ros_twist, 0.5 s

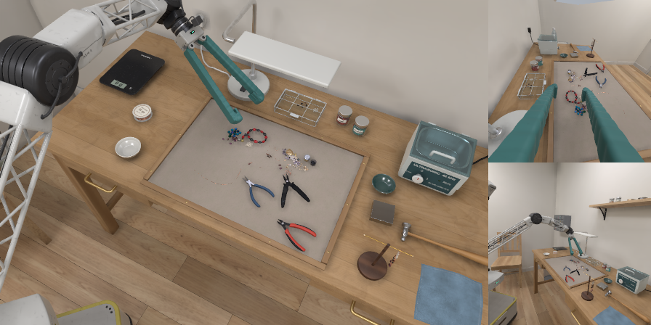R 936 537 850, 45 -68 -58, -84 -55 0, 90. Camera 657 -294 1781, 18 54 -82, 95 -31 0

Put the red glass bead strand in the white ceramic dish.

twist: {linear: {x: 0.049, y: -0.044, z: -0.054}, angular: {x: -0.43, y: -0.28, z: 0.00}}
gripper: {position: 0.037}
